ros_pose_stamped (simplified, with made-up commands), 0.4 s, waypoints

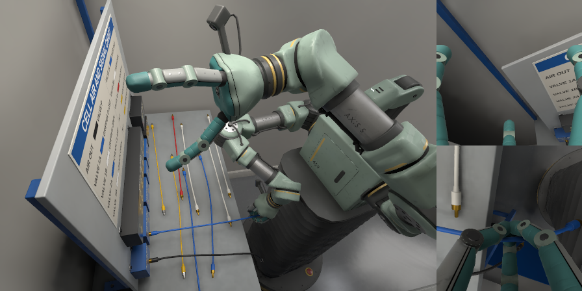R 335 -11 887, 22 -16 -96, -86 44 -27, 0, tips 0 -4 147, 5 3 148, -5 3 148. L 656 41 1535, 98 0 -17, 0 -100 0, 142, tips 0 82 147, 71 -41 147, -71 -41 147. Base. Camera 673 287 1732, -29 -61 -74, -93 35 8
right_pose: {position: {x: 0.3351, y: -0.0112, z: 0.8874}, orientation: {x: -0.513, y: 0.848, z: -0.125, w: 0.055}}
right_gripper: {position: 0.0000}
right_thumb: {thumb_x: 0.0000, thumb_y: -0.0045, thumb_z: 0.1472}
right_index: {index_x: 0.0047, index_y: 0.0035, index_z: 0.1478}
right_middle: {middle_x: -0.0047, middle_y: 0.0035, middle_z: 0.1484}
left_pose: {position: {x: 0.6555, y: 0.0415, z: 1.5351}, orientation: {x: -0.766, y: 0.001, z: -0.642, w: 0.001}}
left_gripper: {position: 0.1421}
left_thumb: {thumb_x: 0.0000, thumb_y: 0.0820, thumb_z: 0.1466}
left_index: {index_x: 0.0711, index_y: -0.0410, index_z: 0.1465}
left_middle: {middle_x: -0.0711, middle_y: -0.0410, middle_z: 0.1465}
base: {forward: 0.0000, left: 0.0000, turn_left: 0.000}

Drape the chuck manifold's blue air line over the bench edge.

right_pose: {position: {x: 0.3359, y: -0.0067, z: 0.8719}, orientation: {x: -0.510, y: 0.851, z: -0.100, w: 0.076}}
right_gripper: {position: 0.0425}
right_thumb: {thumb_x: 0.0000, thumb_y: -0.0309, thumb_z: 0.1470}
right_index: {index_x: 0.0281, index_y: 0.0163, index_z: 0.1465}
right_middle: {middle_x: -0.0286, middle_y: 0.0168, middle_z: 0.1461}
left_pose: {position: {x: 0.6553, y: 0.0416, z: 1.5352}, orientation: {x: -0.766, y: 0.001, z: -0.643, w: 0.002}}
